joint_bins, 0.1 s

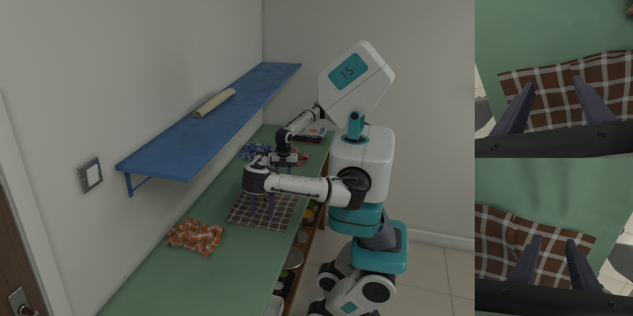R joints 99 50 -105 119 91 -80 -33, 391 -195 59, 1 1 -100, -98 -20 -1, 40. L joints 102 22 -107 105 97 -76 -10, 412 58 60, 1 1 -100, 100 0 1, 65. Torso joints 294. Base. Camera -15 1346 999, 34 -83 -44, -93 -36 -4

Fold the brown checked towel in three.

128 131 127 136 126 127 143 80 129 129 127 140 125 129 139 79 128 128 128 128
